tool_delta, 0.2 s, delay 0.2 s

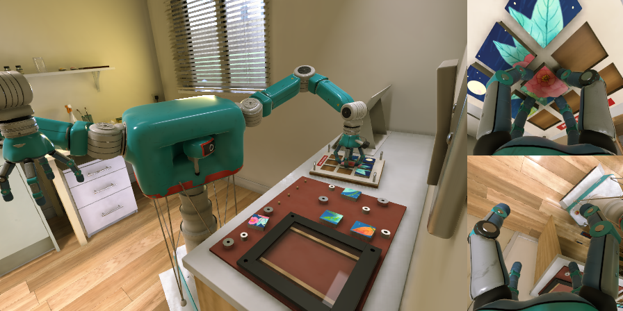R -446 239 469, 0 100 0, 87 0 49, 120, tips 0 -67 123, 66 0 123, 0 66 123, -66 0 123. L 441 440 896, 1 100 0, -57 0 -82, 47, tips 0 31 123, 30 0 123, 0 -30 123, -30 0 123. Base. Camera 472, -3 38 92, 100 8 0

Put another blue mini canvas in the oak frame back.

R500500500500500500501t500500500i500500500m500500500r500500500 L497503486500499500505t500502500i502500500m500498500r498500500
